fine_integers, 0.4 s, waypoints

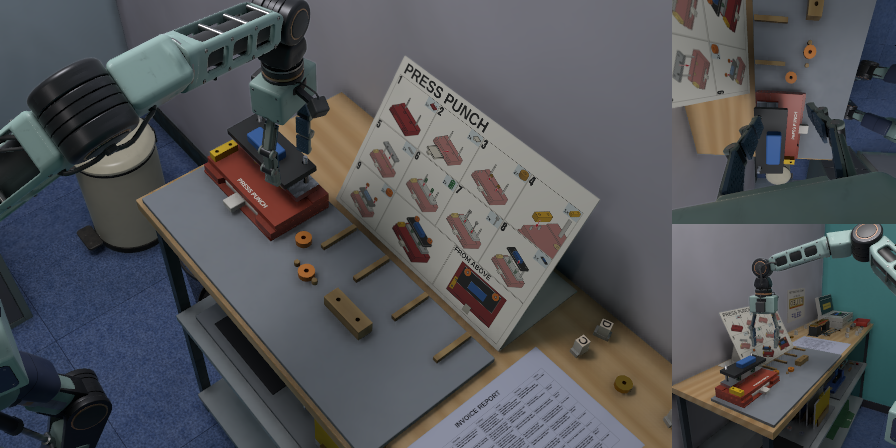R 599 38 172, 0 0 -100, -88 -47 0, 77. Base. Camera 210 -821 1117, 31 56 -76, 87 -49 0
59932,3788,17191,-26903,16203,39,7726,0,0,0

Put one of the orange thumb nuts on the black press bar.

59316,-1507,10509,-28233,13683,44,4480,-9,28,1
